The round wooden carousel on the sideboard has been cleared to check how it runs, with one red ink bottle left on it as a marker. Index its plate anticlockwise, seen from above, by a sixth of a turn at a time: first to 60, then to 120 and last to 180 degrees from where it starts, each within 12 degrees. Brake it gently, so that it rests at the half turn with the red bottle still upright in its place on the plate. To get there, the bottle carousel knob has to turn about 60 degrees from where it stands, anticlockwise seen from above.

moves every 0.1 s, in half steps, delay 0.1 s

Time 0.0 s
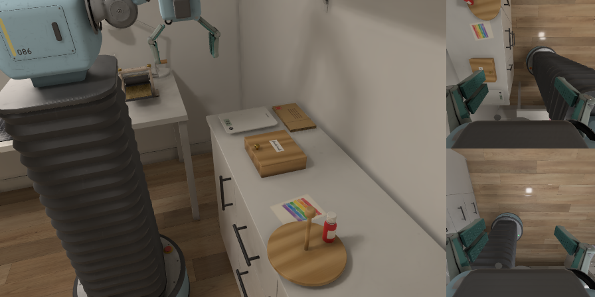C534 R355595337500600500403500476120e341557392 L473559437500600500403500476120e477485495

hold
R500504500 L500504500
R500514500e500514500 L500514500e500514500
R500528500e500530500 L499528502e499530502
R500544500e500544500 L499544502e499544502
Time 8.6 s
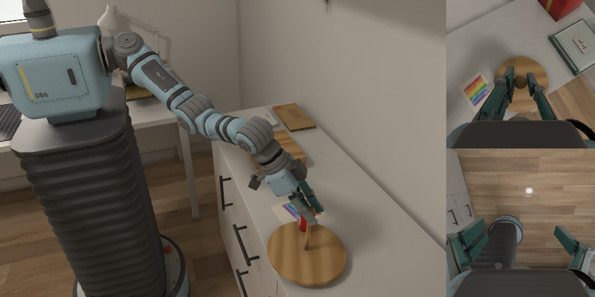C534 R355625337500600500403500475120e341587392 L540634384553584487476500403024e474596439

hold
hold
L498506499502500501522
hold
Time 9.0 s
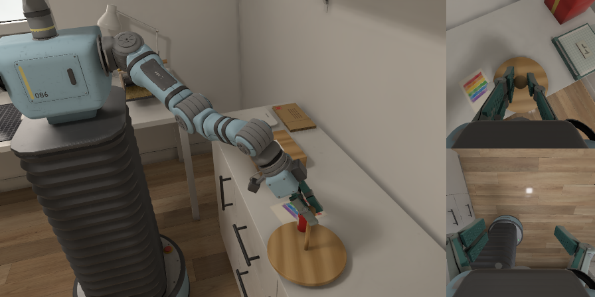C534 R355625337500600500403500475120e341587392 L540634384554583488480500402024e474596439

hold
L500500500499502502500
L500498500499504502500
L500492500500514500500
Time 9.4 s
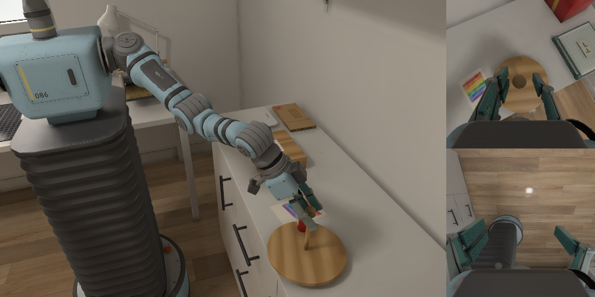C534 R355626337500600500403500476120e341587392 L540635384553584489479500402046e474596438

L500488500500524500500
L501492503500532500500
L502498501500538500500
L502500501500540500500
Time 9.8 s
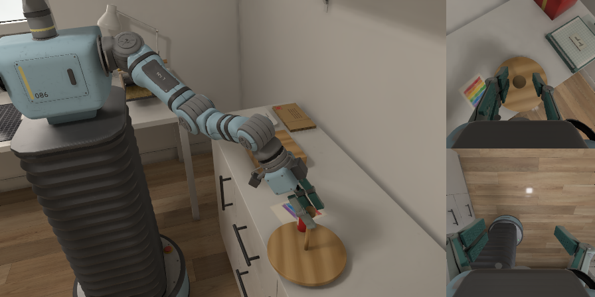C534 R355625337500600500403500475120e341587392 L540633384550584479461500408046e477600444

L500500500499540502500
L500500500499540502500
L500500500500538500500
L500498500500538500500
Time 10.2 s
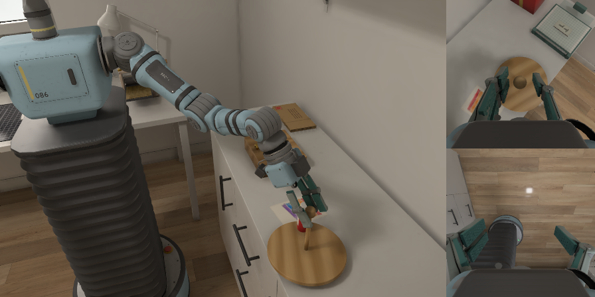C534 R355625337500600500403500475120e341587392 L540634384543584467439500421046e480601449

L499500502500538500500
L499500502499538502500
L502500501499540502500
L500498500500540500500
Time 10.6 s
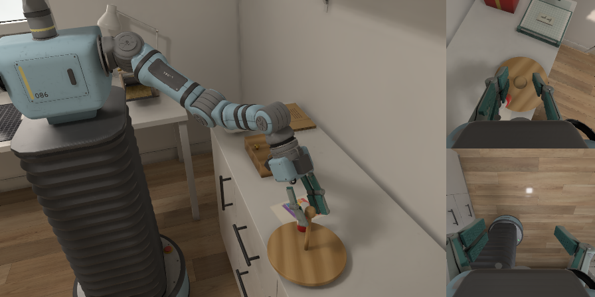C534 R355625337500600500403500476120e341587392 L540634384532584456419500441046e483599454

L499498502498538499500
L499498502498534499500
L500500500500528500500
L500498500500516500500
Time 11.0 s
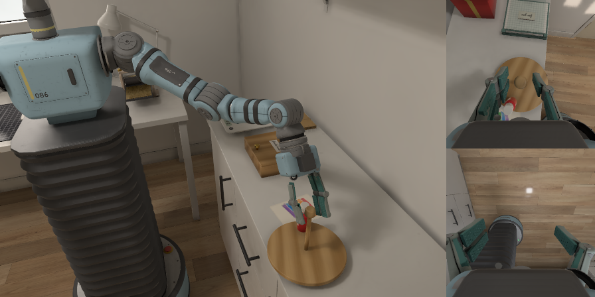C534 R355625337500600500403500476120e341587392 L540634384517584448405500469046e486594454

L498498499500506500500
hold
hold
L499500502500500500476
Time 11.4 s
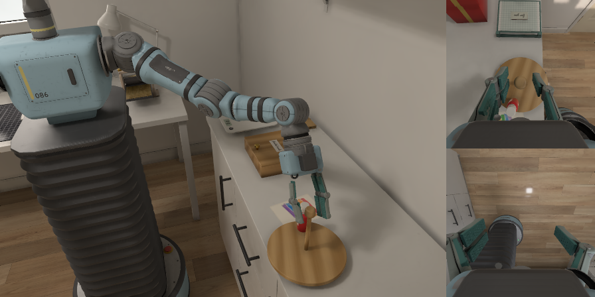C534 R355625337500600500403500476120e341587392 L540634384514584447404500474046e486593453

hold
hold
hold
L500500500500498500500
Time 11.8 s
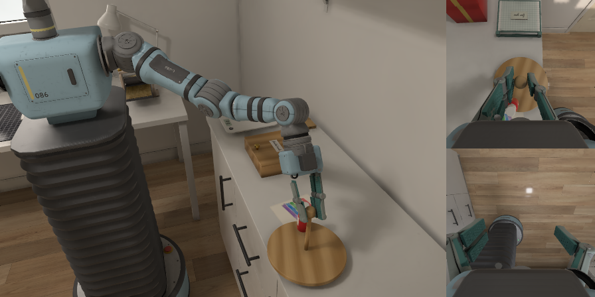C534 R355625337500600500403500475120e341587392 L540634384514584447404500474025e486593454

L500500500500494500500
L500502500500490500500
L500502500500484500500
L500504500500480500500
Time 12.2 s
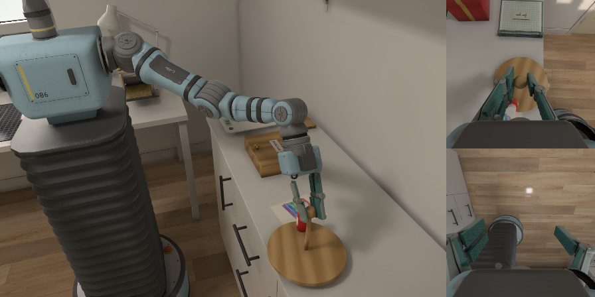C534 R355625337500600500403500476120e341587392 L540634384517584448405500468025e486595454

L500504500500476500500
L500504500500472500500
L500504500501470503500
L500504500501470503500
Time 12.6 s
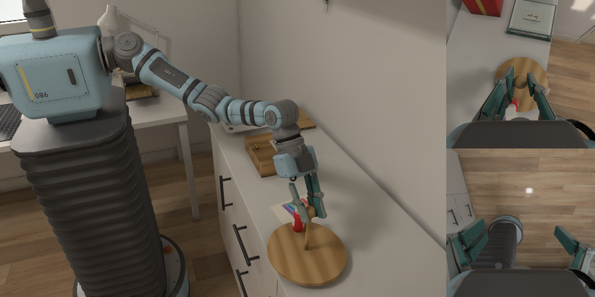C534 R355625337500600500403500476120e341587392 L540634384528584453413501450025e484599455

L500504500499470502500
L500506500499470502500
L500506500499470502500
L500506500502470501500
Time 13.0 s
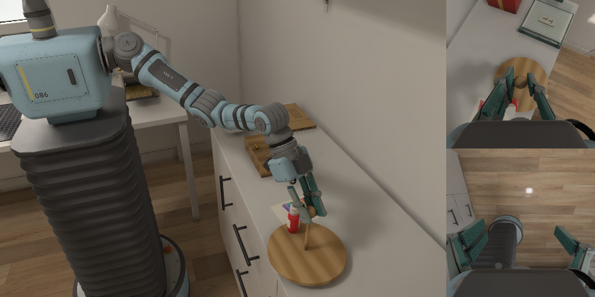C534 R354625337500600500403500475120e341587392 L540634384537584460427500432025e482601452

L500506500502470501500
L500506500499470502500
L501506498499470502500
L501506498499470502500
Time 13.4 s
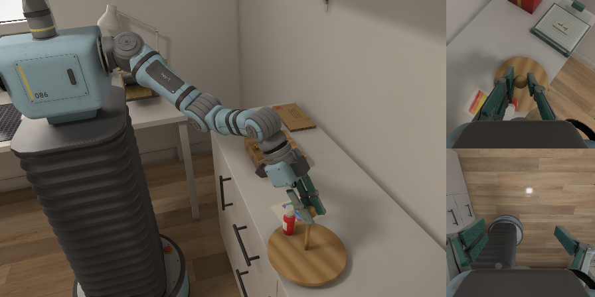C534 R354625337500600500403500475120e341587392 L540634384546584469444500417025e479601448

L501506498499470502500
L501506498499470502500
L501506498501474503500
L501506498501478503500
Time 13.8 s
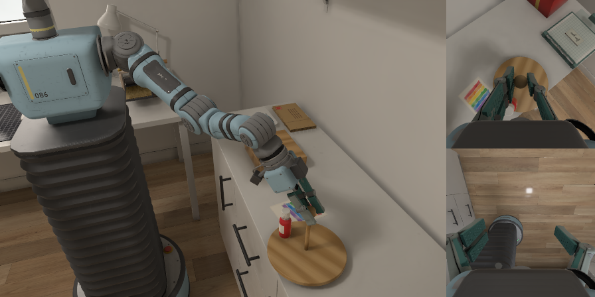C534 R354625337500600500403500475120e341587392 L540634384551584479462500408025e476600444

L499506497500484500500
L498506499500488500500
hold
hold
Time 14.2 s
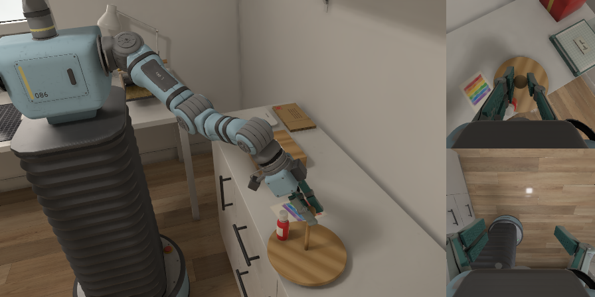C534 R355625337500600500403500475120e341587392 L540634384553584487475500403024e474597440

hold
L501504498499500502522
hold
hold
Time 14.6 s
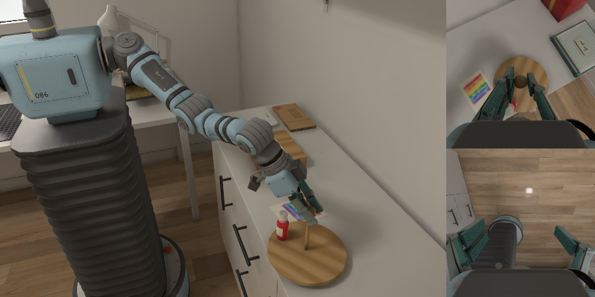C534 R354625337500600500403500476120e341587392 L540635384553584486476500403027e474597440

hold
L499500502
hold
L497496501500508500500
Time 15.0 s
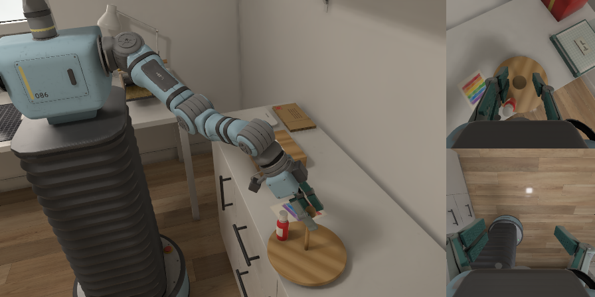C534 R355625337500600500403500476120e341587392 L540635384552584486475500403046e474597440

L498490499500520500500
L500490500500528500500
L502496501500534500500
L502498501500536500500
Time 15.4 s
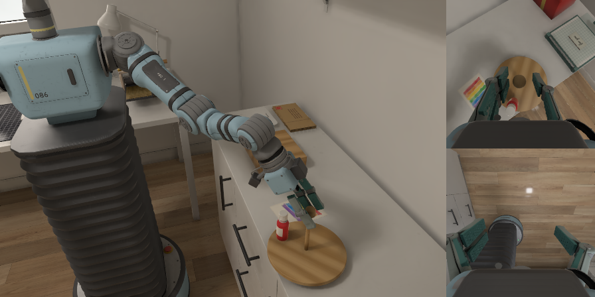C534 R355625337500600500403500475120e341587392 L540634384551584480464500407046e476599443

L502498501500536500500
L500500500500538500500
L500500500500538500500
L500500500499536502500
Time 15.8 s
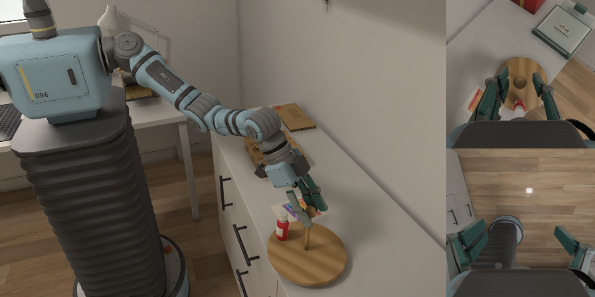C534 R355625337500600500403500475120e341587392 L540634384542584466437500422046e481601451

L500500500499536502500
L501500503500538500500
L501498503500538500500
L499500502499536502500
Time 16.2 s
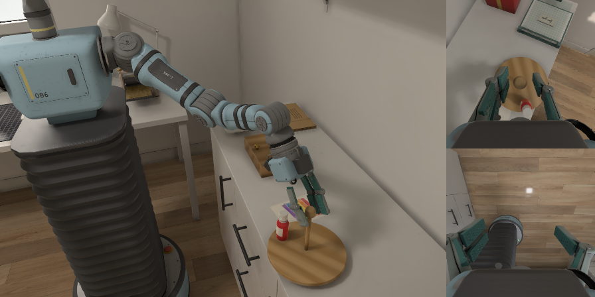C534 R355625337500600500403500476120e341587392 L540634384531584456418500443046e484599454

L500498500499536502500
L498498499498536499500
L500498500500532500500
L500498500500522500500
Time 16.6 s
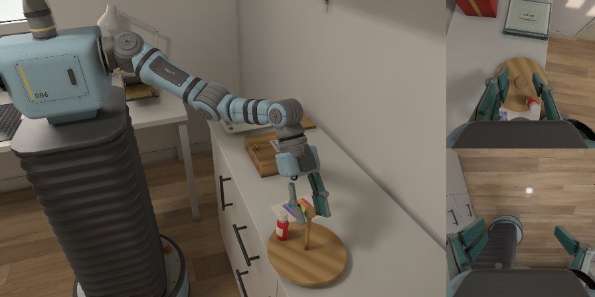C534 R355625337500600500403500476120e341587392 L540634384518584449406500466046e486594454

hold
hold
hold
L500500500500500500476
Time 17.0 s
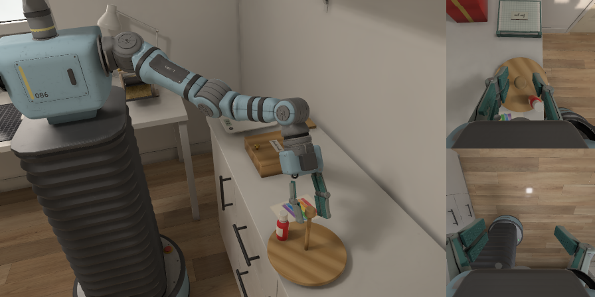C534 R355625337500600500403500476120e341587392 L540634384514584447404500473046e486593453

hold
hold
hold
hold
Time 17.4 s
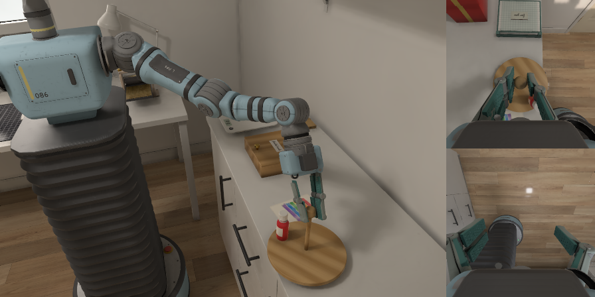C534 R355625337500600500403500476120e341587392 L540634384514584447404500473025e486593453

hold
L500500500500498500500
L500502500500492500500
L500502500500486500500
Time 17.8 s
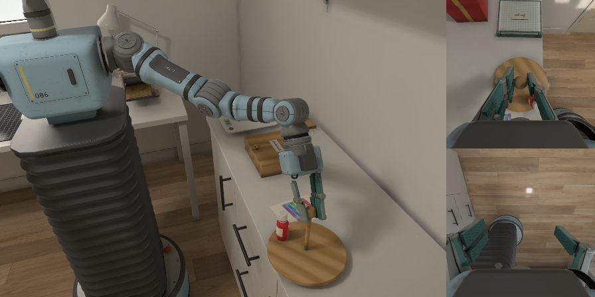C534 R355625337500600500403500476120e341587392 L540634384515584448404500472025e486593453

L500502500500480500500
L500504500500476500500
L499504502500472500500
L499504502500468500500
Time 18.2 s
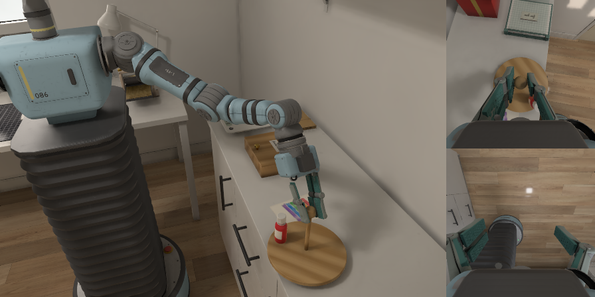C534 R355625337500600500403500475120e341587392 L540634384524584451410500457025e485597455

L499504502501466503500
L500504500501468503500
L500504500501468503500
L498506499500468500500
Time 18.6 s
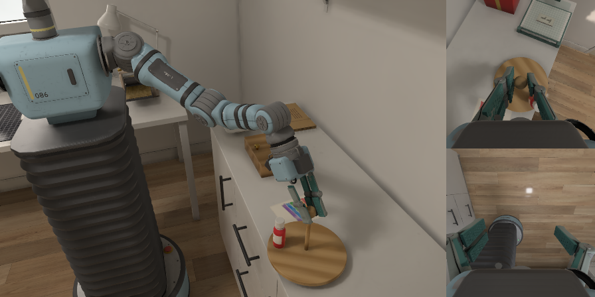C534 R355625337500600500403500475120e341587392 L540634384536584459425500434025e482600453

L498506499500468500500
L498506499499468502500
L498506499501468503500
L498506499501468503500
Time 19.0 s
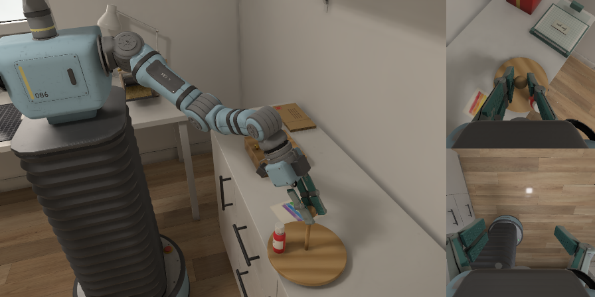C534 R355625337500600500403500475120e341587392 L540634384545584469443501418025e479601448

L498506499499468502500
L498506499499466502500
L498506499499466502500
L497506498500470500500
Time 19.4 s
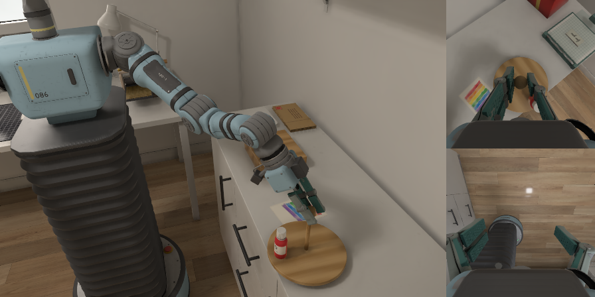C534 R355625337500600500403500476120e341587392 L540634384551584481466500406025e476599442

L497508498500474500500
L498508499501478503500
L498508496501484503500
L498508496499492502497
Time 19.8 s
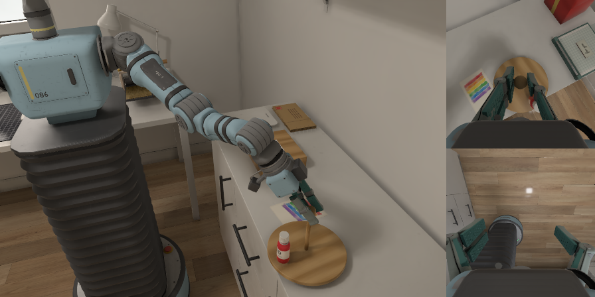C534 R355625337500600500403500475120e341587392 L540634384554584490482500402025e473594437

hold
hold
hold
hold
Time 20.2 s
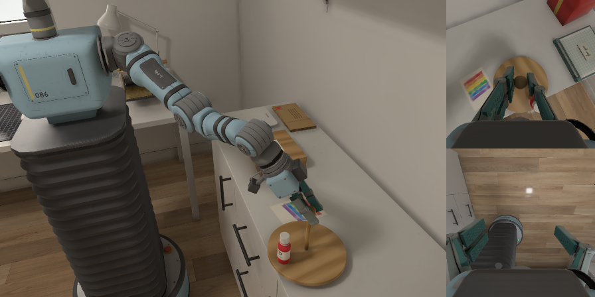C534 R355625337500600500403500475120e341587392 L540634384554584490483499401024e473594438

L498506496502500501532
hold
hold
hold
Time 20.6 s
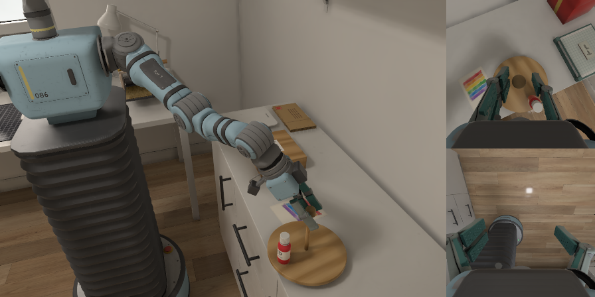C534 R355626337500600500403500476120e341587392 L540635384554584491483500401053e473594437

hold
hold
L492486505
L481464507
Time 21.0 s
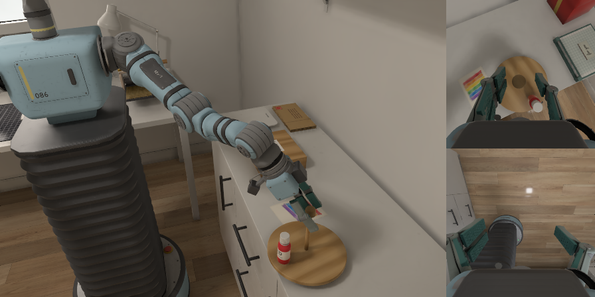C534 R355625337500600500403500476120e341587392 L539634384554584491483500401057e473595437

L468444513
L457428523
L453426529
L459436531
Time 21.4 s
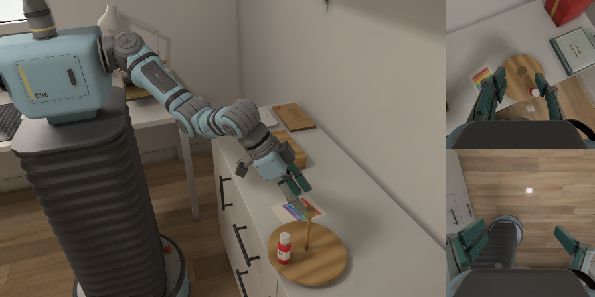C534 R355625337500600500403500475120e341587392 L531620388554583490482499402057e473600441

L472458522
L488482511
hold
hold
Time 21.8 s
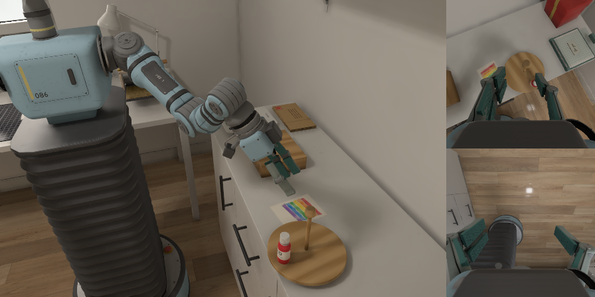C534 R355625337500600500403500476120e341587392 L527614391554584490483500402057e474600441

hold
hold
hold
hold
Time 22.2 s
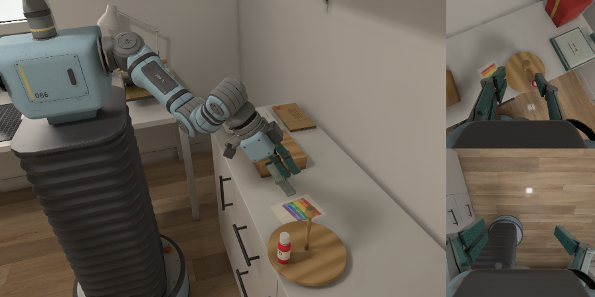C534 R355625337500600500403500476120e341587392 L527614391554584491483500401057e474600441

hold
hold
hold
hold
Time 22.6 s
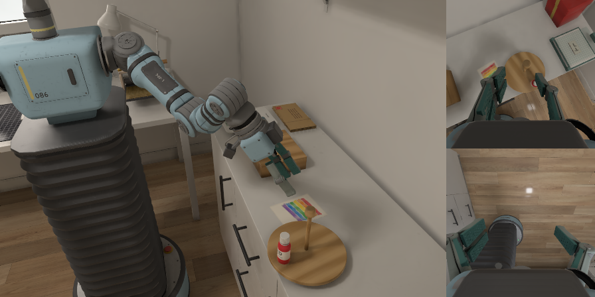C534 R355625337500600500403500476120e341587392 L527614391554584491483500401057e474600441

done
